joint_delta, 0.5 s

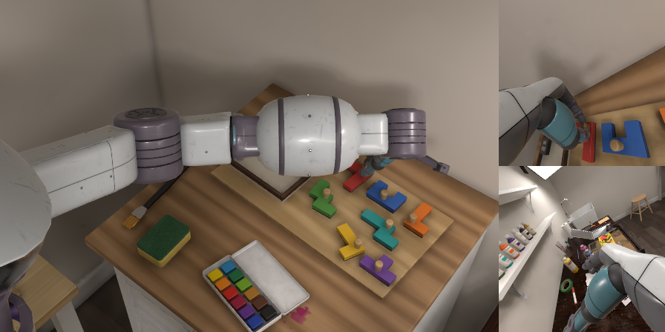R joints 22 9 32 140 -15 -97 87, 503 -559 282, 85 -11 -52, -23 -96 -17, 119, tips 21 -14 152, 30 130 154, 6 130 155. L joints 75 8 -71 63 19 -97 66, 845 21 51, -14 30 -94, -91 -42 0, 1, tips 21 -41 153, 25 -71 155, 9 -55 87. Torso joints 553. Base. Camera -23 -399 1082, 51 44 -74, 65 -76 -1

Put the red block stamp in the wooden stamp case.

L522508504524518471493499t501492498i501508498m500500494 B500500500
